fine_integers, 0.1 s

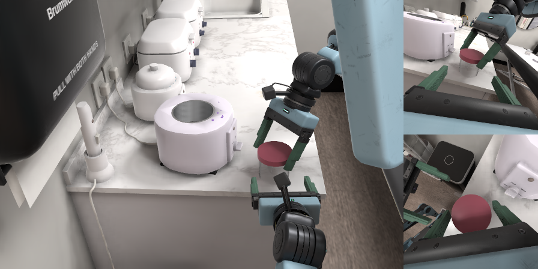R 344 -382 958, 38 31 -87, 63 -78 0, 96. L 332 -290 951, 8 -97 -21, -100 -8 -1, 102. Camera 394 373 1544, 12 -81 -57, -99 -11 -6
34440,-38232,95843,-27136,-9590,-7210,9572,33233,-28970,95112,14271,-13222,11647,10200

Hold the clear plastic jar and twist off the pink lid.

34286,-38327,96218,-29322,-6108,-5813,9572,33219,-28950,95133,14268,-13221,11645,10200
